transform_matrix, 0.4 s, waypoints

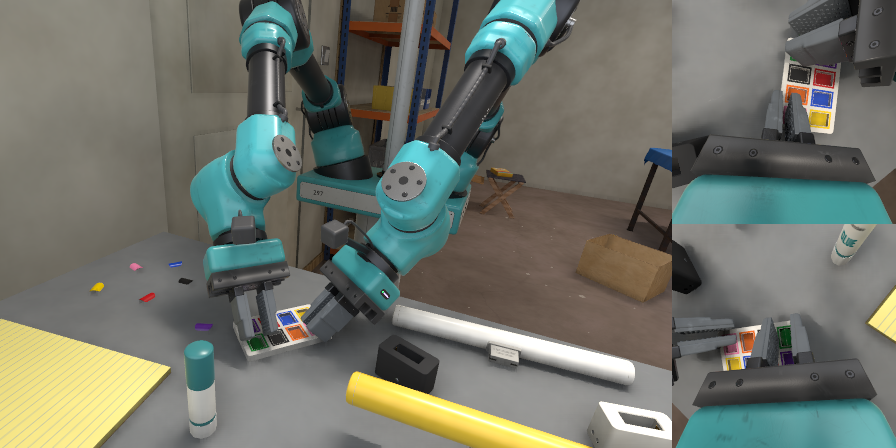R 800 64 35, 42 53 -74, 78 -63 0, 18. L 747 123 27, 57 -45 -68, -63 -78 -1, 8. Camera 1133 286 332, -87 -34 -36, -39 92 8
right matrix: 0.462 0.779 0.423 0.800 0.572 -0.626 0.529 0.064 0.677 -0.002 -0.736 0.035; gripper: 0.018
left matrix: 0.530 -0.627 0.570 0.747 -0.433 -0.779 -0.454 0.123 0.729 -0.006 -0.684 0.027; gripper: 0.008

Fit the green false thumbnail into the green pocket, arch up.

right matrix: 0.467 0.774 0.428 0.798 0.562 -0.633 0.532 0.054 0.683 -0.007 -0.731 0.066
left matrix: 0.536 -0.615 0.578 0.748 -0.426 -0.789 -0.444 0.124 0.729 -0.008 -0.685 0.027; gripper: 0.023
